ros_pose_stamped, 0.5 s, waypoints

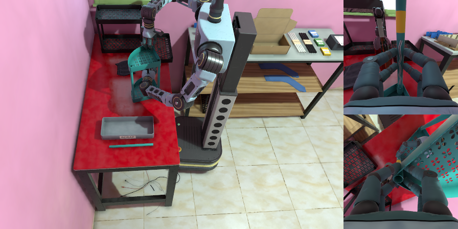R 381 -151 275, -3 7 -100, 38 92 6, 1, tips 19 -6 130, 19 11 130, -19 12 130, -19 -9 130. L 378 -145 131, -5 -100 -2, -100 5 1, 8, tips 19 11 130, 19 -13 131, -19 -13 130, -19 11 130. Base. Camera 269 1124 1266, -3 -61 -79, -100 -3 6
right_pose: {position: {x: 0.3806, y: -0.1514, z: 0.2746}, orientation: {x: -0.193, y: -0.980, z: -0.033, w: 0.023}}
right_gripper: {position: 0.0010}
right_thumb: {thumb_x: 0.0195, thumb_y: -0.0064, thumb_z: 0.1297}
right_index: {index_x: 0.0186, index_y: 0.0108, index_z: 0.1304}
right_middle: {middle_x: -0.0186, middle_y: 0.0119, middle_z: 0.1302}
right_ring: {ring_x: -0.0186, ring_y: -0.0088, ring_z: 0.1302}
left_pose: {position: {x: 0.3775, y: -0.1453, z: 0.1306}, orientation: {x: 0.496, y: -0.515, z: 0.478, w: 0.510}}
left_gripper: {position: 0.0076}
left_thumb: {thumb_x: 0.0186, thumb_y: 0.0111, thumb_z: 0.1301}
left_index: {index_x: 0.0186, index_y: -0.0127, index_z: 0.1307}
left_middle: {middle_x: -0.0186, middle_y: -0.0128, middle_z: 0.1302}
left_ring: {ring_x: -0.0186, ring_y: 0.0110, ring_z: 0.1302}
base: {forward: 0.0000, left: 0.0000, turn_left: 0.000}

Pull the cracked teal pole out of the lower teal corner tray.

right_pose: {position: {x: 0.3815, y: -0.1517, z: 0.2835}, orientation: {x: -0.193, y: -0.980, z: -0.034, w: 0.024}}
right_gripper: {position: 0.0000}
right_thumb: {thumb_x: 0.0185, thumb_y: 0.0197, thumb_z: 0.1106}
right_index: {index_x: 0.0186, index_y: -0.0303, index_z: 0.0964}
right_middle: {middle_x: -0.0186, middle_y: -0.0292, middle_z: 0.0971}
right_ring: {ring_x: -0.0186, ring_y: 0.0312, ring_z: 0.0962}
left_pose: {position: {x: 0.3774, y: -0.1447, z: 0.1215}, orientation: {x: 0.498, y: -0.516, z: 0.476, w: 0.508}}
left_gripper: {position: 0.0000}
left_thumb: {thumb_x: 0.0180, thumb_y: -0.0188, thumb_z: 0.1113}
left_index: {index_x: 0.0186, index_y: 0.0308, index_z: 0.0960}
left_middle: {middle_x: -0.0186, middle_y: 0.0287, middle_z: 0.0984}
left_ring: {ring_x: -0.0186, ring_y: -0.0301, ring_z: 0.0975}
base: {forward: -0.0001, left: 0.0001, turn_left: 0.000}
